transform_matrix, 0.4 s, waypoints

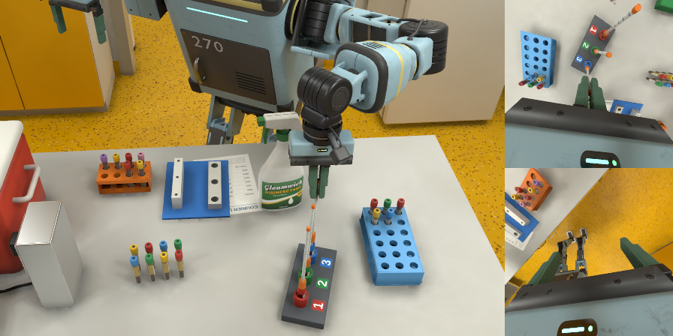R 339 -269 303, 0 0 -100, 0 -100 0, 110. L 537 419 229, 12 7 -99, 45 -89 -1, 5. Base. Camera 1258 617 960, -67 -31 -67, -42 91 0
right matrix: 1.000 0.000 0.003 0.339 0.000 -1.000 0.001 -0.269 0.003 -0.001 -1.000 0.303; gripper: 0.110
left matrix: 0.884 0.452 0.124 0.537 0.446 -0.892 0.068 0.419 0.141 -0.005 -0.990 0.229; gripper: 0.005
base: 0.000 0.000 0.000

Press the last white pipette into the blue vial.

right matrix: 1.000 0.000 0.001 0.339 0.000 -1.000 0.000 -0.269 0.001 0.000 -1.000 0.303
left matrix: 0.883 0.453 0.123 0.537 0.448 -0.892 0.068 0.419 0.141 -0.004 -0.990 0.200; gripper: 0.000
